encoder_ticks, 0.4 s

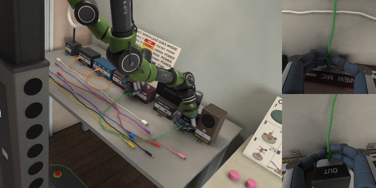R joints 17 6 68 -37 -63 -93, 470 -390 27, 5 8 -100, -3 100 7, 6, tips 0 -12 130, 12 11 131, -12 11 131. L joints -39 28 36 -27 -86 -45, 470 -45 27, 0 -10 -99, 3 99 -10, 6, tips 0 12 130, 12 -11 131, -12 -11 131. Torso joints 816. Base. Camera -472 -803 742, 70 51 -50, 66 -73 18
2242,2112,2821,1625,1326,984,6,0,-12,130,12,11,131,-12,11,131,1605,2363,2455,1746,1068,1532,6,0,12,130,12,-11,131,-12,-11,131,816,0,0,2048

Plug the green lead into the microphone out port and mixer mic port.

2240,2117,2817,1625,1324,986,0,0,7,116,12,-4,122,-12,-4,122,1608,2370,2445,1745,1072,1531,0,0,-6,116,12,4,122,-12,3,122,816,0,0,2048
